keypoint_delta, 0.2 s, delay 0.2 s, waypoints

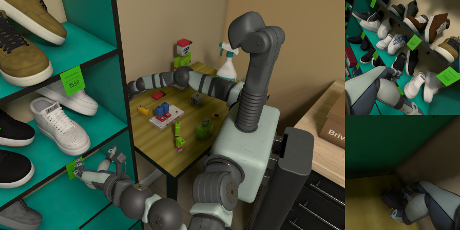R -273 964 1110, 0 100 0, -94 0 34, 35, tips 12 16 104, 20 64 105, 4 64 105, -8 34 49. L -191 550 465, -16 12 98, 94 -30 19, 81, tips 13 10 103, 18 -89 104, 3 -89 105, -11 -90 102. Base. Camera 986, 1 66 75, 100 -1 0

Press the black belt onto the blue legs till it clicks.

R530450500486500505514500495t505541482i498477493m500478492r500501498 L500500500501500500500500500 B500500500
